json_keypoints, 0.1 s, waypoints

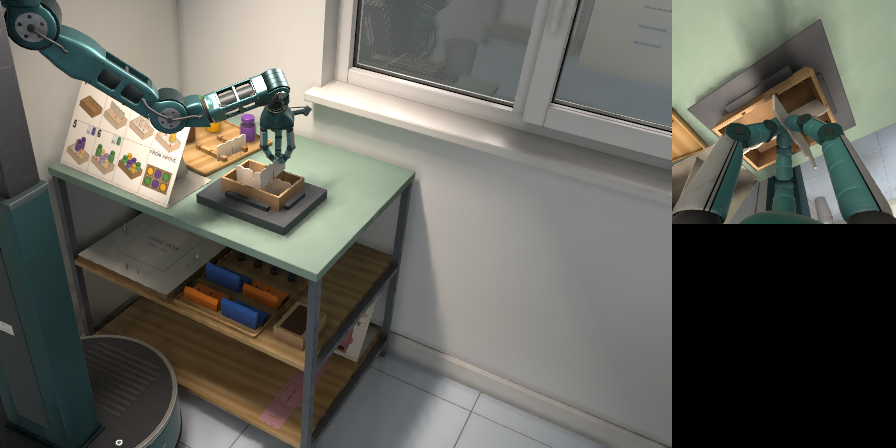R 478 -372 936, -2 -5 -100, -90 -43 4, 0, tips 0 -7 152, 9 5 153, -6 3 152. Base. Camera -911 -1135 1795, 77 32 -56, 42 -90 6
{"arm": {"points": [481.2, -365.4, 1055.4, 487.3, -367.3, 935.1, 469.3, -376.0, 936.0], "thumb": [0.0, -7.0, 151.5], "index": [9.3, 5.4, 152.9], "middle": [-5.8, 3.3, 151.7]}, "base": [0.0, 0.0, 0.000]}

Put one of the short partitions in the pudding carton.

{"arm": {"points": [481.3, -365.5, 1053.2, 490.1, -366.2, 932.9, 466.7, -377.5, 934.0], "thumb": [0.0, 6.6, 143.5], "index": [-11.8, -7.1, 138.3], "middle": [12.7, -6.8, 138.4]}, "base": [0.0, 0.0, 0.001]}
